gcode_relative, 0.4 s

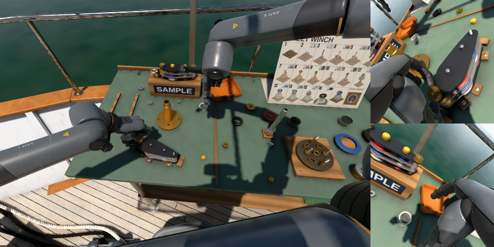R 580 -187 164, 0 0 -100, 91 -42 0, 71, tips 17 -13 122, 29 105 124, 6 44 75, -13 40 67. L 470 105 59, -1 2 -100, -47 88 3, 14, tips 18 -25 108, 26 -66 109, 6 -44 69, -13 -40 61. Base. Head -10 54. Camera 121 -12 609, 58 -10 -81, -17 -99 0

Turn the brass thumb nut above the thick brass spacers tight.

T2 G91 G1 X-4.2 Y0.3 Z-1.5 A0.0 B-0.8 C37.8 S14.6
T2 M100 (thumb) -1.1 -0.2 0.0
T2 M100 (index) 0.2 -1.8 -0.2
T2 M100 (middle) 0.0 0.0 3.9
T2 M100 (ring) 0.0 0.0 3.9
